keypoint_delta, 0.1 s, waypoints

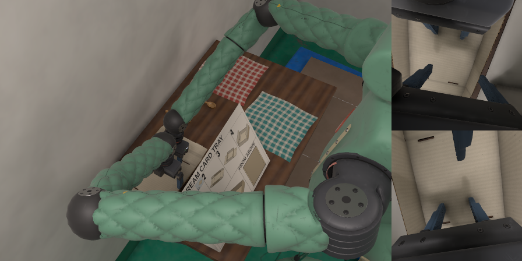R -105 1517 956, -13 97 -23, -87 0 49, 56. L -117 1466 863, -1 100 1, 85 2 -53, 110. Base. Camera 1534, 0 81 59, 100 1 0

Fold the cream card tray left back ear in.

R502507498495501504503500501 L489490491501499500501500500 B500499500
